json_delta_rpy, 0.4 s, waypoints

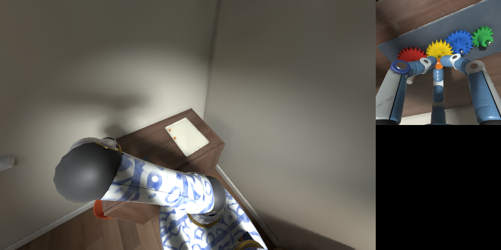R 416 251 70, 5 0 -100, 77 64 4, 9, tips 0 -11 145, 11 6 145, -11 6 145. Base. Camera 7 111 755, 57 -34 -75, -51 -86 0

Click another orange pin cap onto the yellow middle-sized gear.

{"arm": {"position": {"x": 1.1, "y": 1.8, "z": -10.9}, "rotation": {"roll": 0.1, "pitch": 0.0, "yaw": 0.0}, "grip": 0.00, "thumb": {"thumb_x": 0.0, "thumb_y": 16.0, "thumb_z": -9.0}, "index": {"index_x": -22.0, "index_y": -12.1, "index_z": -15.1}, "middle": {"middle_x": 22.4, "middle_y": -12.8, "middle_z": -15.5}}}
